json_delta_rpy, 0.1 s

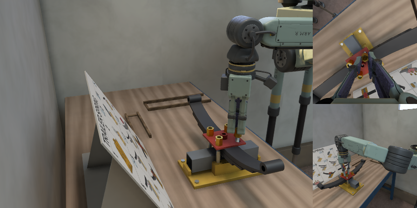R 714 177 149, 1 0 -100, 77 64 1, 17. Base. Camera 1268 666 515, -49 -78 -39, -84 54 -3

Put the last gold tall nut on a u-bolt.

{"arm": {"position": {"x": 0.0, "y": 0.0, "z": -2.0}, "grip": 0.07}}
